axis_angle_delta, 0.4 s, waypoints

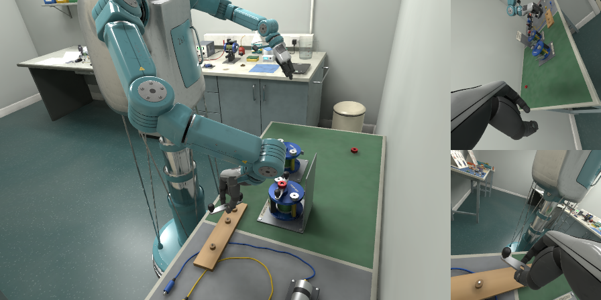R 301 -420 104, -25 -19 -95, -59 81 -1, 7, tips 15 30 124, 16 59 125, 6 45 63. L 459 298 210, 31 14 -94, -42 91 0, 11, tips 16 -28 124, 16 -65 125, 6 -43 74. Base. Camera 459 -999 656, -20 82 -53, 98 18 -9

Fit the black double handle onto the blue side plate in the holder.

right position: 2.8 5.9 1.4; rotation: 0.01 -0.01 -1.00 26.0; gripper: 0.0; thumb: 0.1 1.4 -0.4; index: 0.2 -1.4 -0.5; middle: 0.0 0.0 0.0
left thumb: 0.0 0.0 0.0; index: 0.0 0.1 0.0; middle: 0.0 0.0 -0.1
base: 0.0 0.0 0.0
